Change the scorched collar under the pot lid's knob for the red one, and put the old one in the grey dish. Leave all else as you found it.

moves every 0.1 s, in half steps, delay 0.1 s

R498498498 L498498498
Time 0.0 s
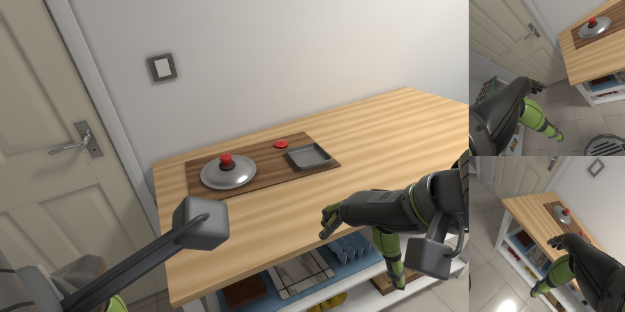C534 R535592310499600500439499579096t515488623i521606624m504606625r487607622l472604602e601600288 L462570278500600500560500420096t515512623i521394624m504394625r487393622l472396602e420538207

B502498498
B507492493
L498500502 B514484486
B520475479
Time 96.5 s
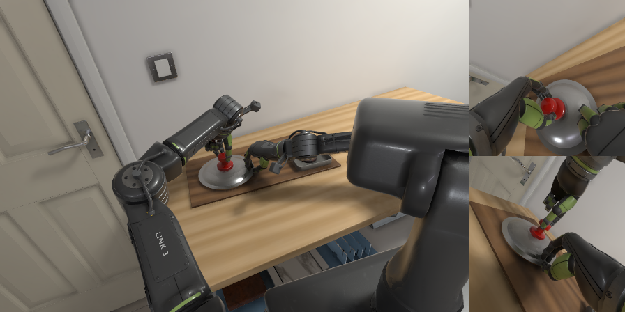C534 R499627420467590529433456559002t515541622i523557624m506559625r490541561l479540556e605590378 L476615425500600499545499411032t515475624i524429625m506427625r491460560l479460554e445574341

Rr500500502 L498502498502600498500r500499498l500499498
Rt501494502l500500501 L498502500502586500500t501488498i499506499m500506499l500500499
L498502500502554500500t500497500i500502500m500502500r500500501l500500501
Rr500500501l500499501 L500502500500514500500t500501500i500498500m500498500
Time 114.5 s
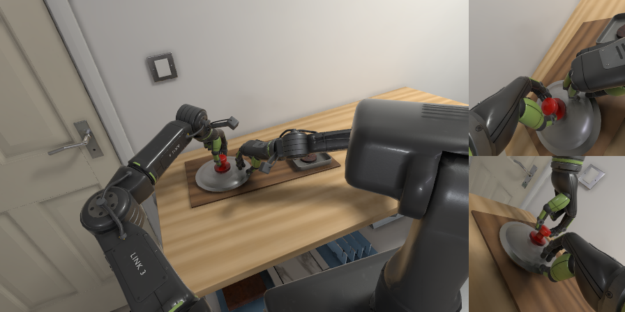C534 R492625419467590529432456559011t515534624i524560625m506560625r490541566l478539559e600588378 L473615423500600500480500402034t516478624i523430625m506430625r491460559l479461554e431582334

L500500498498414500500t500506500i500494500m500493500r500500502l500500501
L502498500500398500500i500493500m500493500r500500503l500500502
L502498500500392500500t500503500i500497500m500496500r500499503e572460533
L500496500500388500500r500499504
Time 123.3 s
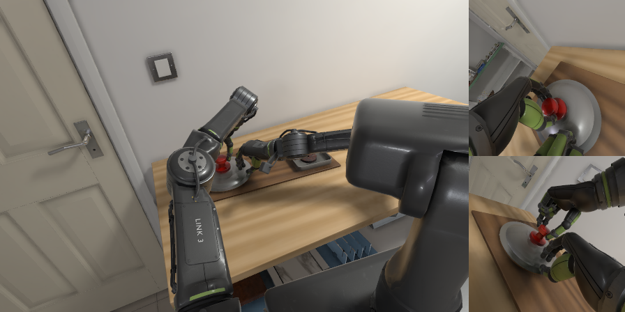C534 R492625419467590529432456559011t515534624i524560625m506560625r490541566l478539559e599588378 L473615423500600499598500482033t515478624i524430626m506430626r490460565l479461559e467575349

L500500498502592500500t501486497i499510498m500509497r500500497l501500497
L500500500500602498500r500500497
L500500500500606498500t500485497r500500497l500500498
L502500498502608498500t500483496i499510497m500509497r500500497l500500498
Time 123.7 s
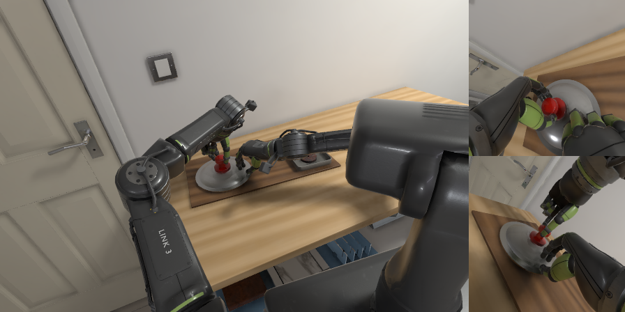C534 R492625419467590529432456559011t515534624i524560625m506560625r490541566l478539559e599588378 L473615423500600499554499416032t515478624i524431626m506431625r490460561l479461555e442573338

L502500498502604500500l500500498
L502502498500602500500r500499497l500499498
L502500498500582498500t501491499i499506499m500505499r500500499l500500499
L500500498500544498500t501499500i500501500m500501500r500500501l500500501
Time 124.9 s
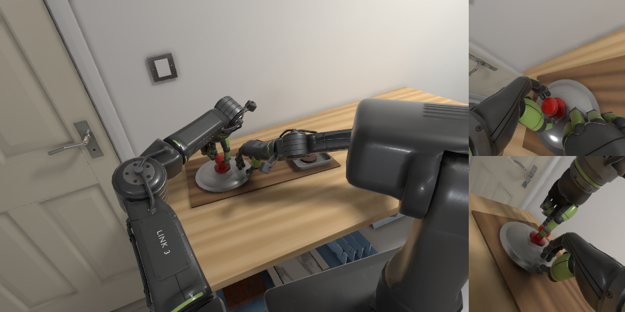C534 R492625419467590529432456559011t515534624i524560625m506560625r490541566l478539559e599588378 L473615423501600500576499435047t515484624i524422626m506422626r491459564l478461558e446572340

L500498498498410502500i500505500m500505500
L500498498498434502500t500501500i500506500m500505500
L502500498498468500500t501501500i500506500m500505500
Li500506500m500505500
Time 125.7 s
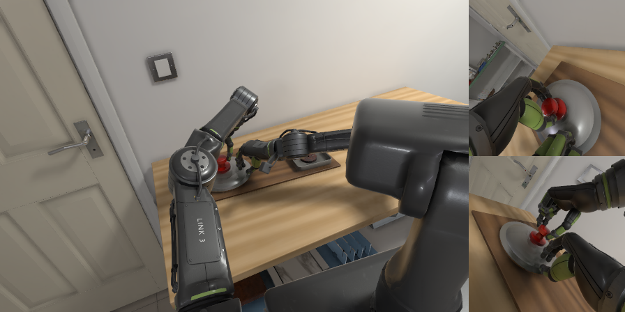C534 R492625419467590529432456559011t515534624i524560625m506560625r490541566l478539559e599588378 L473615423500600500599500486033t515478624i524430625m506430625r490460565l478461559e468575349

L498498498500584498500i499510498m500509497r500500497l501499497
Rt500484503 L498500500502598498500r500500497l501499497
L500500500502604498500
L500500498500606500500r500500497l500500498
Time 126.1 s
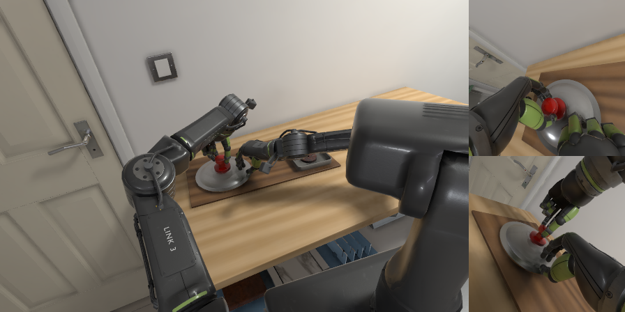C534 R492625419467590529432456559011t515534624i524560625m506560625r490541566l478539559e599588378 L473615423500600500570500429032t515478624i524431625m506431625r490460561l479460555e450571342

L502500500500606500500
L502502500502602498500r500499497l500500498
L500502498502594498500t500487497i499508498m500507498
Rt501485503 L500500498502564500500t500494499i500503499m500503499r500500499
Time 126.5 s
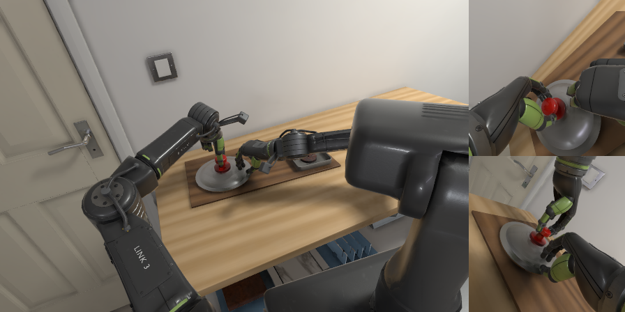C534 R492625419467590529432456559011t514534624i524560625m506560625r490541566l478539559e599588378 L473615423500600500492500400032t515478624i524430625m506431625r490459558l479460553e432579333

L500500500500528500500t500501500i500499500m500499500r500501502l500500501
L500500500500478498500t500503500i500497500m500497500
L502500498500432498500t500505500i500496500m500495500
L502500498498406500500t500506500i500494500m500493500r500500502l500500502
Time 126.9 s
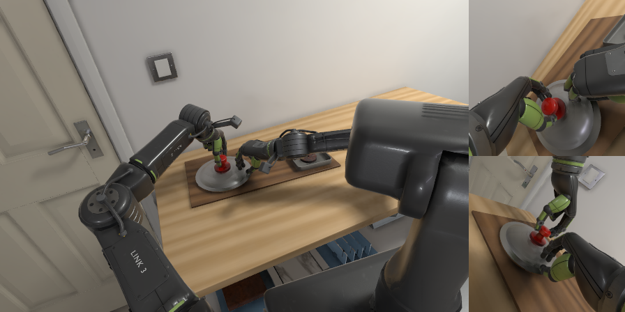C534 R492625419467590529432456559011t514534624i524560625m506560625r490541566l478539559e599588378 L473615422501600500503500400038t515480624i524427625m506427625r490460560l478460553e433578333

L500498500498394500500t500504500r500500502l501502503
L500496502500390502500t500501500m500497500l501502503
L500496500500390502500r500500502l501501503
Rt502485503 L500496498498394502500t500494500i499505500m500505500r500499504l500499504
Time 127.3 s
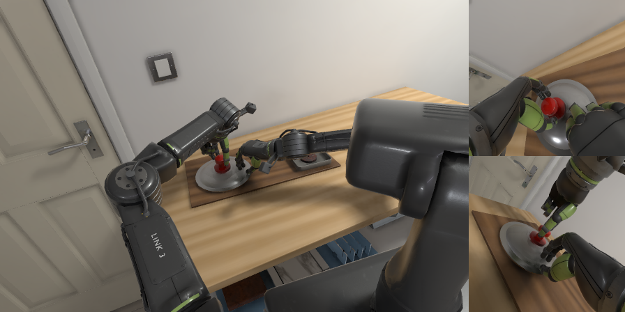C534 R492625419467590529432456559011t514534624i524560625m506560625r490541566l478539559e599588378 L473615423501600500567499426046t515484624i524423625m506422625r490460562l479462556e443573339

L500498498498404502500l500499503
L500498498498416500500
Rt501484502 L500498498498448500500t500496500i500504500m500505500r500500501
R500520498 L500500498498482500500t500501500i500504500m500505500
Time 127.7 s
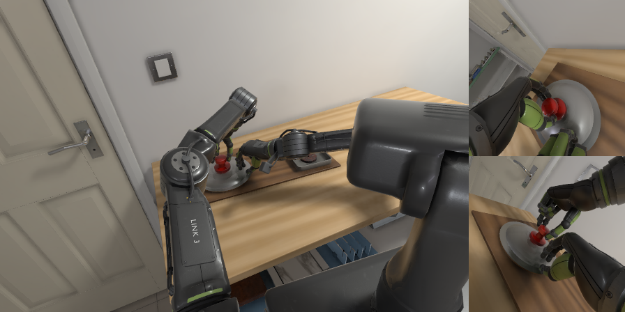C534 R492624419467590529432456559010t515535624i524560625m506560625r490541566l478539559e599588378 L473615423501600500599499484037t515479624i523428625m506427625r490459566l479461560e464574348

Li500499500
L500500498500500500500t501497500i500501500m500501500
Lt501488498i500503499m500502499r500500498l500500498
L500500498500504500500t501489498m500503498r500500497
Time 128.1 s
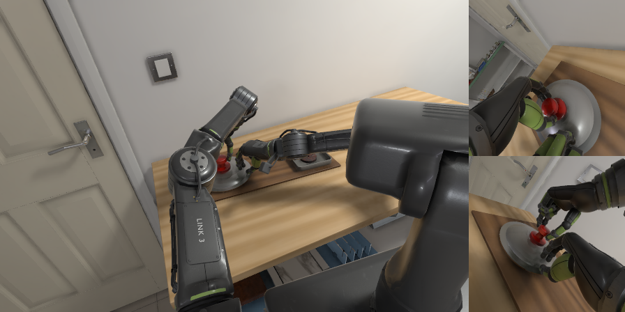C534 R492625419467590529432456559011t515534624i524560625m506560625r490541566l478539559e599588378 L473615423501600500599499488035t515479624i524429625m506430626r490460566l479461560e468575349

L500500498500534500500t500492498l501500497
Rt500484503 L498498500502570500500t500492498i499505499m500505498r500500497l501499497
L498498500502590500500t500491498i499506499m500506498r500500497
L498500498502600500500t501490498l500500498
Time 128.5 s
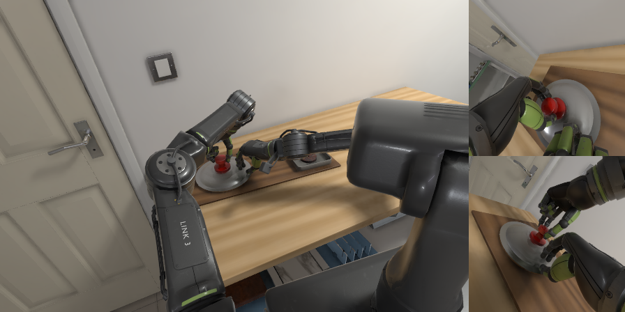C534 R492625419467590529432456559011t515534624i524560625m506560625r490541566l478539559e599588378 L473615423500600500589500454033t515478624i524429625m506430625r490460562l479460556e458572346

L500500498500606498500t501488498i499506499m500506499r500500497l500500498e408504453
L500500500500608498500t501486498i499507499l500500498
L500500500502604498500t500484497i499508499m500507498r500499497l500499498
L500500500502598498500l500499498
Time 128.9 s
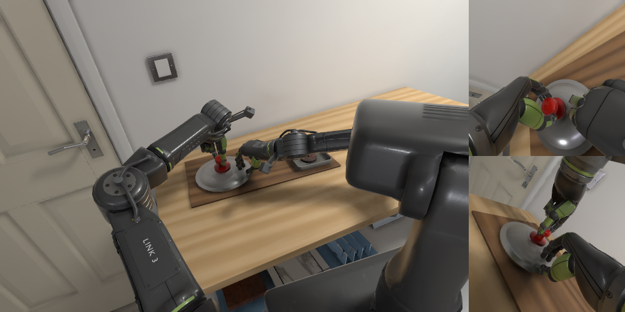C534 R492625419467590529432456559011t514534624i524560625m506560625r490541566l478539559e599588378 L473615423500600499529499404033t516477624i523429625m506430625r490460559l479460554e439573336

L500502500502584500500t500490498i500505499m500505499r500500499l500500499
L500502500502550500500t500498500i500501500m500501500r500501501l500501501
L500502500500508500500t500502500i500498500m500498500
Rt502484502 L500502500498458500500t500504500i500496500m500496500
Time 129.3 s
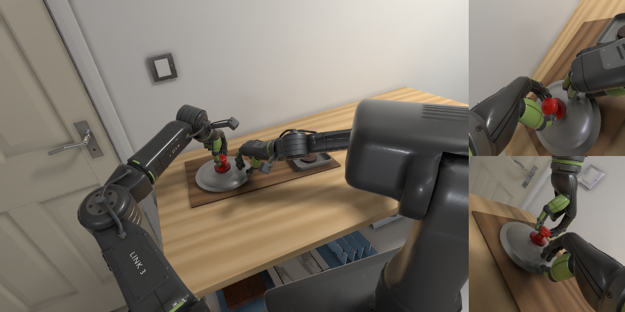C534 R492624419467590529432456559011t514534624i524560625m506560625r490541566l478539559e599588378 L473615423501600501480501402034t515478624i524429626m506430625r491460558l478460553e431580333

L500500498498420500500t500505500i500494500m500494500r500500501l500500501
L502498498500400500500t500505500i500495500m500494500r500500502l500500502
L500496500500392502500t500503500
L500496500498390502500r500499504
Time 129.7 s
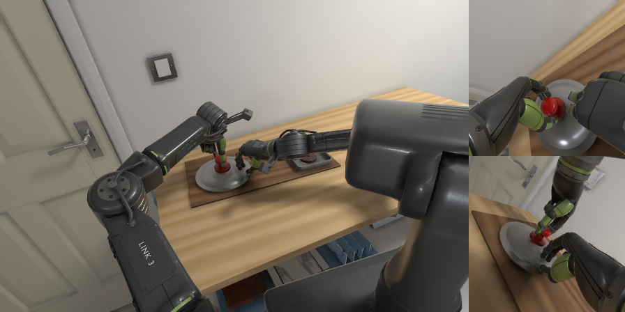C534 R492625419467590529432456559011t514534624i524560625m506560625r490541566l478539559e599588378 L473616422501600500539499408045t515483624i524423626m506423625r491460560l478460555e436575335

L500496500498390502500t500493500i500505500m501505500r500500506l501501505
L500496498498396502500t500494500m501505500
Rt501485503 L500498498498404502500i500505500
L500498498498426502500t500501500i500506500m500505500
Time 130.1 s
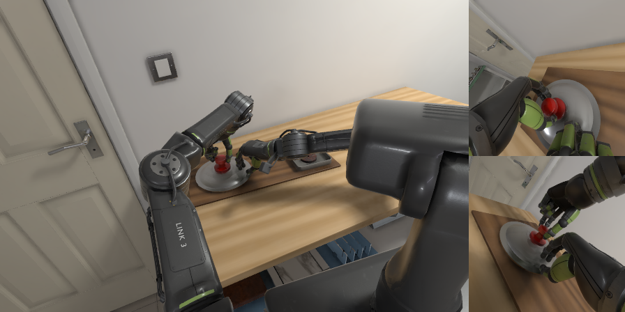C534 R492625419467590529432456559011t515534623i524560625m506560625r490541566l478539559e599588378 L473615423501600500593499464037t515479625i524427626m507427625r491460566l479461559e456572344

L499498496500462502500t501500500i500506500m500505500
Li500501500m500505500
Lt501494499i499503499m500502499r499500499l500499499
Lt501487497i499505498m499503498r500500497l500500498
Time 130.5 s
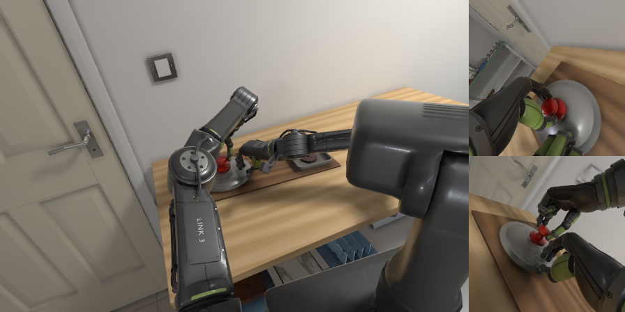C534 R492625419467590529432456559011t515534624i524560625m506560625r490541566l478539559e599588378 L473615423500600500599500488035t515480625i524430626m507430626r490460566l479461560e468574349

L502498500500518500500t501481496i499509498m499506498l501500497
L500498500500554500500t500483496m499507498r500500497l501500497
L498498498500582498500i499511498m500508498r500500497
L498498498500596498500r500500497l500500497
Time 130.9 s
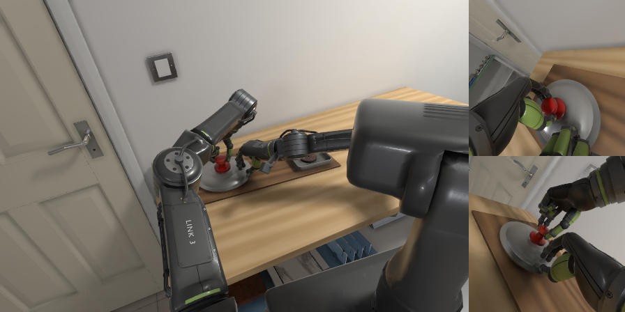C534 R492625419467590529432456559011t515534624i524560625m506560625r490541566l478539559e599588378 L473615423500600500592500462032t515477624i524430625m506430625r490460563l479461557e461573346

L500500500500604498500r500500497
L500500500502606498500r500500497l500500498
L500500498502606498500r500500497l500499498e423522461
L500500498502602500500
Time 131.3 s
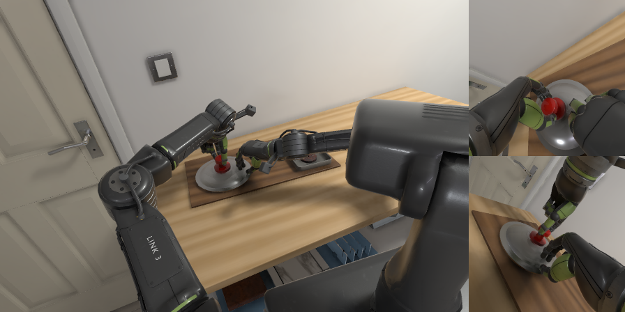C534 R492625419467590529432456559011t515534624i524560625m506560625r490541566l478539559e599588378 L473615423500600500539499408032t515477624i524430626m506430625r491460560l479461554e441573337

L500500500500596500500t501486497i499509498m500507498
Rt501485503 L500500500500568498500t500493499i500504499m500503499
L500500500500532498500t500501500i500499500m500499500r500500501l500501501
L500500498500482500500t500502500i500497500m500497500
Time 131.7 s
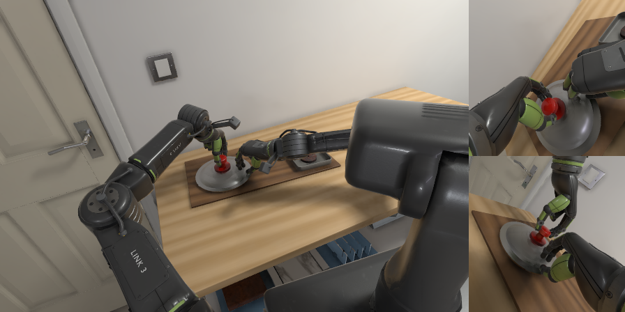C534 R492625419467590529432456559011t515534624i524560625m506560625r490541566l478539559e599588378 L473615423500600500479500402034t515478624i524430626m506430625r491460558l479460553e431580333

L500500498500434500500t500504500i500495500m500495500
L500500500500408500500t500506500i500493500m500494500r500500502l500500502
L502498500500398500500t500504500i499494500m500495500r500500503
L500496500500392500500i500497500l500499504
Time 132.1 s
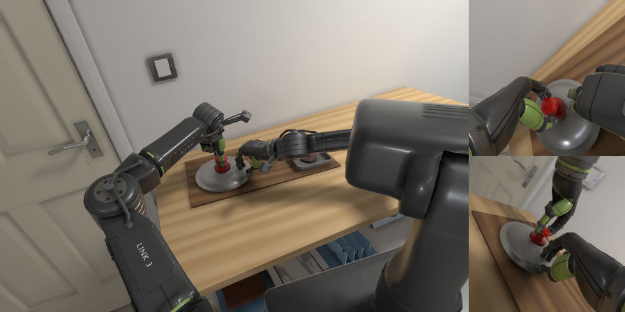C534 R492625419467590529432456559011t515534624i524560625m506560625r490541566l478539559e599588378 L473616422501600500539499408045t515484624i524423626m506423625r491461561l479461555e439573336

L500496500498388500500m500499500r500500502l500500503
L500498498498392502500t500494500i500506500m500505500r499499504l500500504
L500498498498404502500
L500498498498414500500i500506500m500505500
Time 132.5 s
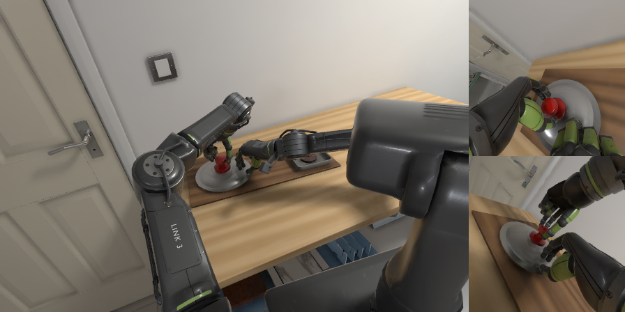C534 R492625419467590529432456559011t515534624i524560625m506560625r490541566l478539559e599588378 L473615423501600500590500456042t515481624i524425626m506425625r490460564l478461559e454571343

L500498498498446500500t500501500i500506500m500505500
L500500498498480502500i500506500m500505500r500500501
Rt501484503 Li500501500m500505500
L500500498500500500500t501497500i500503500m500501500
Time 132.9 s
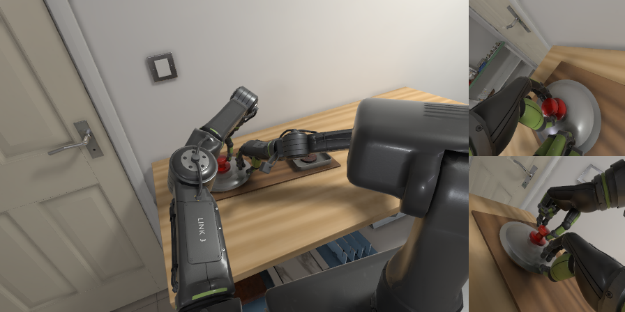C534 R492625419467590529432456559011t515534624i524560625m506560625r490541566l478539559e599588378 L473615423500600500599500488035t514481624i524431626m506430625r490460566l478461560e468574349

L502498498500504500500t501490499i499505499m500503499r500500498l501500498
L502498500500534500500t501484497i499509497m500506497r500500497
L500500500500570498500t501485497m500507497l501500497
L500500498502592498500t501489498i499508498m500506498r500500497
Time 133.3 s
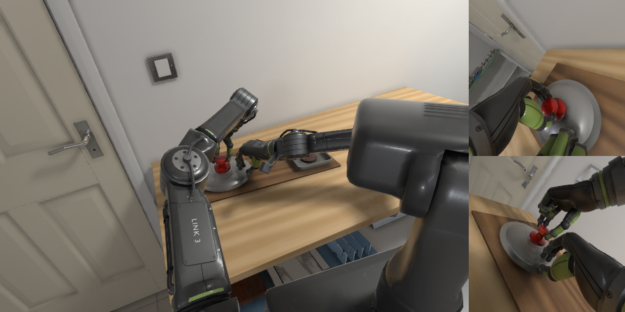C534 R492624419467590529432456559011t515534624i524560625m506560625r490541566l478539559e599588378 L473615423500600499596500471032t515478624i524431626m506430625r490460564l479461558e464573347

Rt500484502 L500500498502602498500t501491498r500500497l501500497
L500500498500606498500
L502500500500608500500t500489498r500500497l500499498
L502500500502604500500t500487497i499509498m500507498l500500498
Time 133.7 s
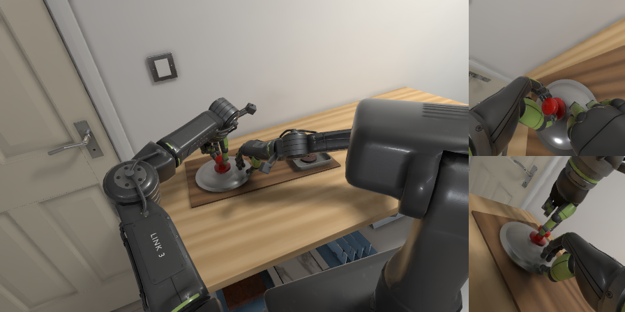C534 R492625419467590529432456559011t514534624i524560625m506560625r490541566l478539559e599588378 L473615423500600499548499412033t516478624i524430626m506431625r490460561l479461555e443572338

L502502498502598498500t500485497i499510498r500499497l500500498
L500502498500584498500t500490498i499507498m500505498r500500499l500500499
L500500498500552498500t500498500i500502500m500501500r500500501l500500501
L500500498500508498500t500502500i500498500m500499500
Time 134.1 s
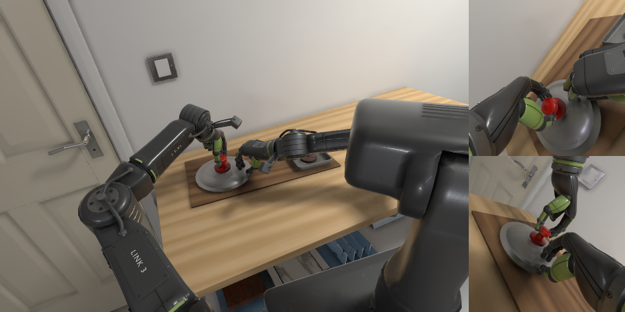C534 R492625419467590529432456559011t514534624i524560625m506560625r490541566l478539559e599588378 L473615423500600500482500402032t515478624i524430626m506430625r490460558l479460553e432579333

L500500498500456500500t500504500i500496500m500497500e512474500
L502500498498418500500t501506500i500492500m500494500r500500501l501500501
L500498500498402500500m500494499r500500502l500500502
Rt501484503 L500498502500394500500t500503500m500495500l500500504
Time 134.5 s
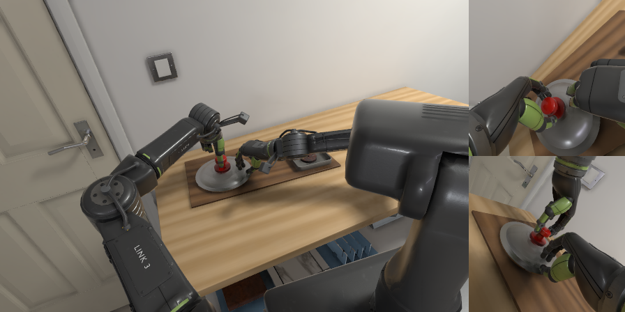C534 R492625419467590529432456559011t514534624i524560625m506560625r490541566l478539559e599588378 L473616422501600499520499402042t515482624i524424626m506425625r490460560l479460555e434576333

L500498500500390502500i499499499m500498500r500500502
L500498500498388502500t500494500i499506499m500504500r500500504l501501503
Rt502484503 L500496500498398502500i500506500r500500504
L500498498498408500500m500505500
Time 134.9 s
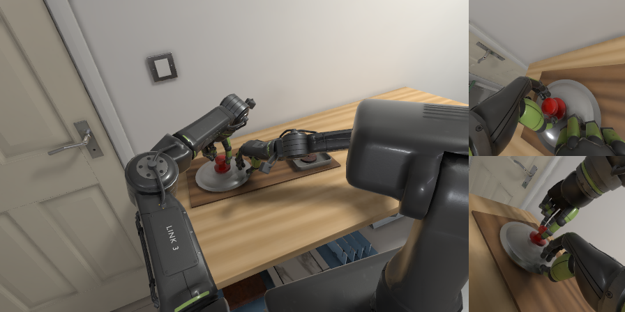C534 R492625419467590529432456559011t514534624i524560625m506560625r490541566l478539559e599588378 L473615423501600500586499448042t515482624i523425625m506424625r490460564l479461559e451571342

L500498498498428500500t500496500i500504500m500504500
L502500498500462500500t500501500i500506500m500504500
Lm500504500
Rt500484502 Lt500498500i500501500m500501500
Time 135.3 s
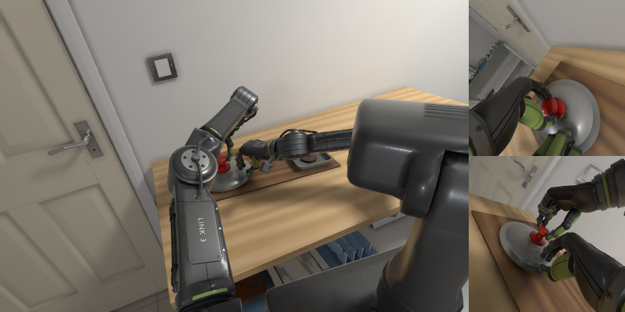C534 R492624419467590529432456559011t515534624i524560625m506560625r490541566l478539559e599588378 L473615423501600500599499488036t515480624i524430626m506429625r490460566l479461559e468574348

L500500498t501490499i499504499m500503499r500499498l500499499
L500500498498518500500t501483497i499506498m500506498r500500497l501500497
L500500498500554500500t501483496i499508497m500507497
L498500498500582500500t501483496i499511497m500509497r500500497l501500497
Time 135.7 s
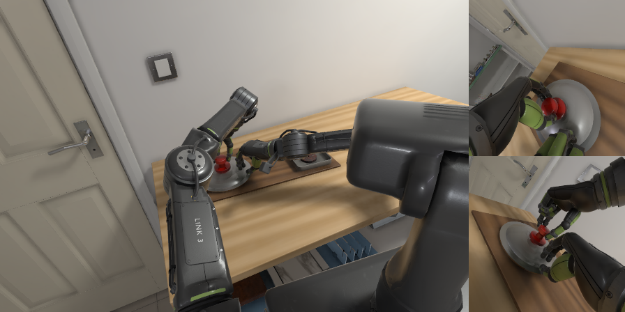C534 R492625419467590529432456559011t515535624i524560625m506560625r490541566l478539559e599588378 L473615423500600500595500470032t515477624i524430625m506430625r490460563l479461557e461572346

L498500498502596500500r500500497l500500497
L498500500502604498500
L500500500500606498500i498510498r500500497l500500498
L500500498500606500500l500499498
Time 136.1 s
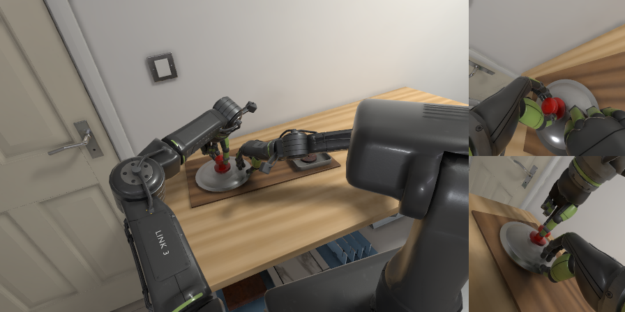C534 R492625419467590529432456559011t515534624i524560625m506560625r490541566l478539559e599588378 L473615423501600499557499418032t515477624i524431625m507430625r491460561l479461554e445571339

Rt501484503 L500502498502604500500
L500502498502596498500t500485497i499509498m499508498r500500498
L500502500502568498500t500493499i500504499m500503499r500500499
L500502500500532500500t500501500i501500500m501500500r500500501l500501501
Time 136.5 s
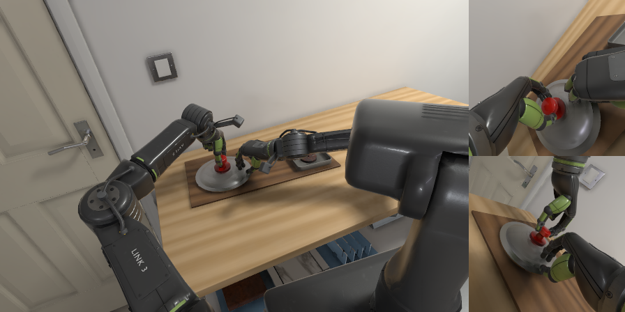C534 R492625419467590529432456559011t515534624i524560625m506560625r490541566l478539559e599588378 L473615423500600500487500401032t516477624i524430625m506430625r491460558l479460553e432578333

L500502498500482500500t500503500i500497500m501497500
L500502500500436498500t499505500i500496500m500495500e519466503
Rt501485503 L502500500498410500500t499506500i499494500m500494500r500500502l500500502
L502496500498396500500i499495500r500500503
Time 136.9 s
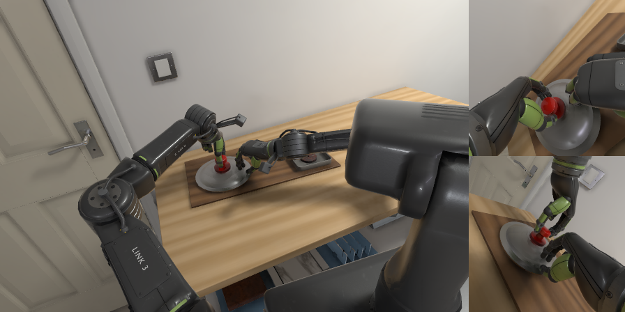C534 R492625419467590529432456559011t514534624i524560625m506560625r490541566l478539559e599588378 L473616422501600500511499401040t516481624i524426625m507426625r491460559l479461554e433577333

L500496500500390500500t500502500i500497500m500498500r500500504
L498496500500390502500l500500502
L500496500498394502500t500494500i500505500m499504500r499500504l500500504
L502496500498402502500
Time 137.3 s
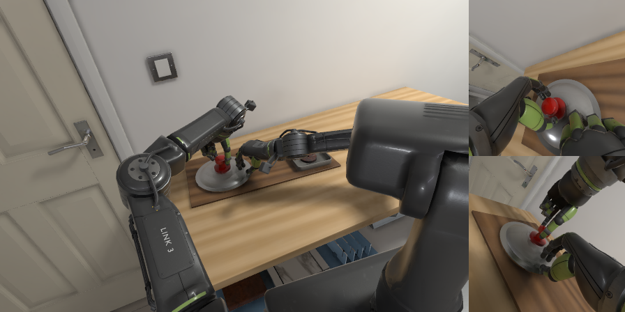C534 R492624419467590529432456559011t515534624i524560625m506560625r490541566l478539559e599588378 L473616423501600500580499440046t515484624i524423625m507423625r491460563l478461556e448570340

L502498498498414502500i500505500m500504500
L502500498498446500500t500501500i500505500m500504500
L500500498500478500500i500505500m500504500
Li500502500m500504500
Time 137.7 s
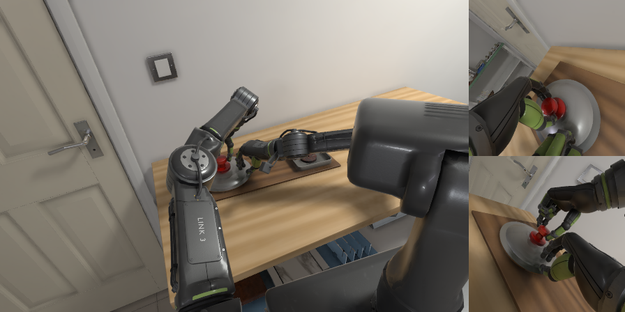C534 R492625419467590529432456559011t515535624i524560625m506560625r490541566l478539559e599588378 L473615423500600500599500487036t515480624i524429625m506428625r490460566l478461559e468573348

Li500499500m500504500
Rt501484502 L500498498500504500500t500499500i500501500m500499500
L502500500500528500500t500493499i499504499m500502499r500499499
L500500500500554500500t501486497i499508498m500505498r500500497l501499498
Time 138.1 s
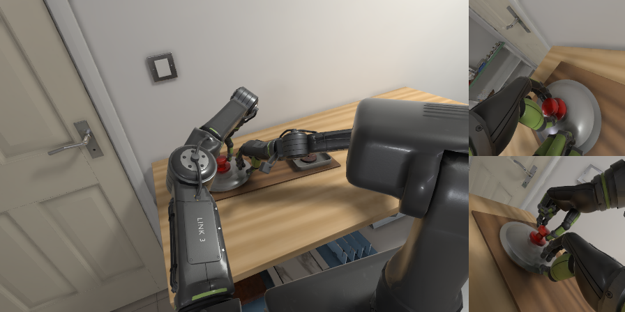C534 R492625419467590529432456559011t515534624i524560625m506560625r490541566l478539559e599588378 L473615423500600500599500484036t515481624i524429626m506429625r490460566l478461559e468573348

L500498498500560498500t501482496i499510497m500508497
L500498498500552498500i499510498r500500497l501499497
L500498500502544500500m500507498r500500497
L500498500502538500500t498484496l500500498
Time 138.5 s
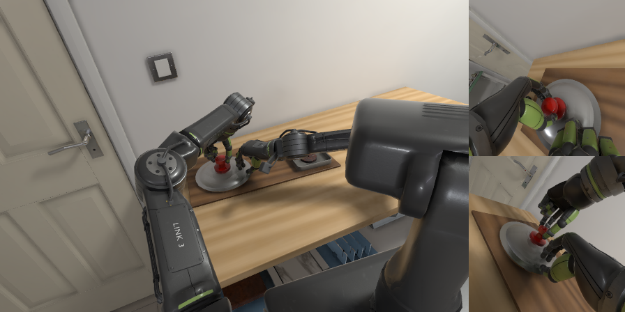C534 R492625419467590529432456559011t515534624i524560625m506560625r490541566l478539559e599588378 L473616423500600500584500446032t517478624i524430625m506431624r490460563l479460557e455570343

L500498500500532500500r500500497l500500498
L500500498500528498500
L500500498500516498500t497484496r500499497l500499498
L500500498500506500500
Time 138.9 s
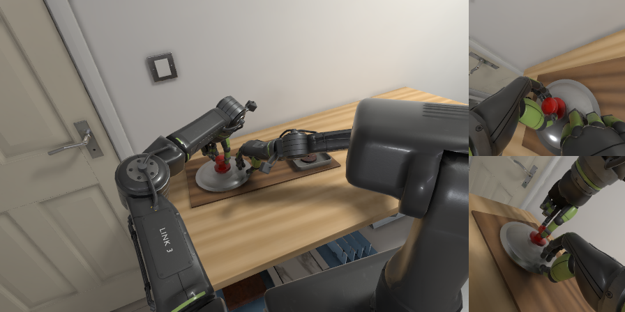C534 R492625419467590529432456559011t515534624i524560625m506560625r490541566l478539559e599588378 L473616423501600500570500429032t518478624i523430625m506431625r490460559l478460554e447570340

L502500500t495485496i499511497r500499497l500499498
hold
L500500500500504500500
L500500500500524500500t494485496i499510498r500499499l500500499
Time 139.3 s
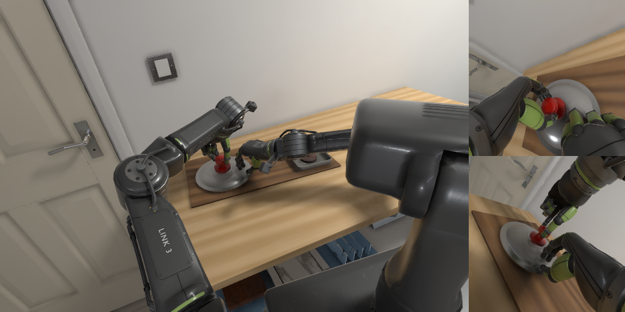C534 R492625419467590529432456559011t515534624i524560625m506560625r490541566l478539559e599588378 L473616423500600500570500428032t518478624i523430625m506431625r490459557l478459552e447570340

L500500498500548498500
L500500498500554498500
L500502498500550500500t493485497r500498499
Rt501485503 L502502500500542500500
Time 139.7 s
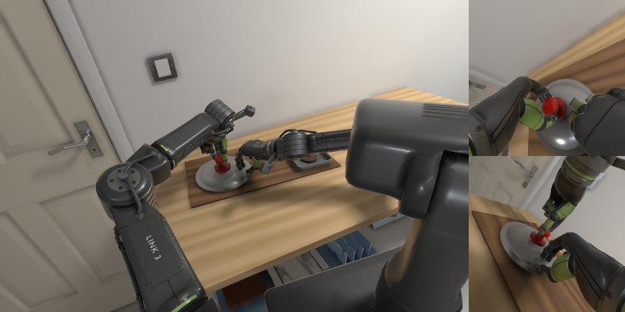C534 R492625419467590529432456559012t515533624i524560625m506560625r490541566l478539559e599588378 L473616423500600500544500410032t517477624i523429626m506432624r490458556l478459551e441572337

Rt501486503 L502502498500534500500
L504502497500522498500t497485496i500512497m501504499
L506502499
Rt501487502 L508502499500502500500t501488497i499513497
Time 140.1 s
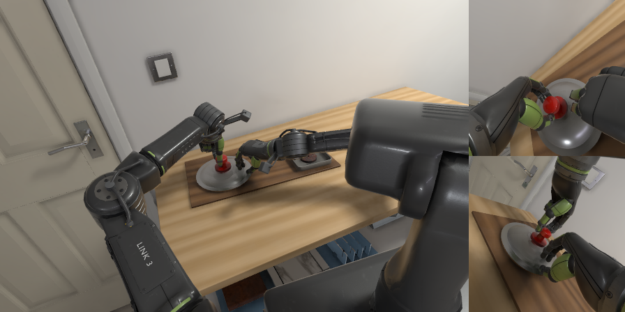C534 R492624419467590529432457559012t514533624i524560625m506560625r490541566l478539559e599588378 L472616423500600500525500403029t511475623i524429626m506433624r490457556l478459551e436574334

hold
Lt503488498i498514497m500504499
Rt501488502 Lt503491498i499511498m500503499
L506502497498498498500t501496499i500504499m500501499
L506502497498496498500t500501500i500499500m500499500
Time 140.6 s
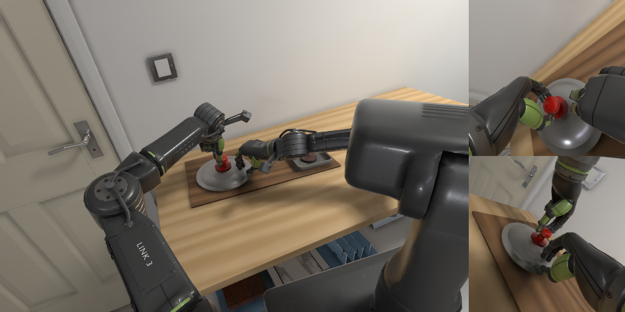C534 R492624419467590528432457559012t514533624i524560625m506560625r490541566l478539559e599588378 L472616423500600500525500403029t511475623i524428626m506433624r490457556l478459551e436574334

Rt502489503 L508500499500496500500t500503500i500497500m500497500
R502520500t501483502i500505500m500505500 L506496499500498500500t500501500i500499500m500499500
R502508500t501472501i500514500m500514500 L504484499t500502500i500498500m500498500
R502494500t501479501i500504500m500504500 L502468498t501508500i500493500m500491500r500501502l500500501
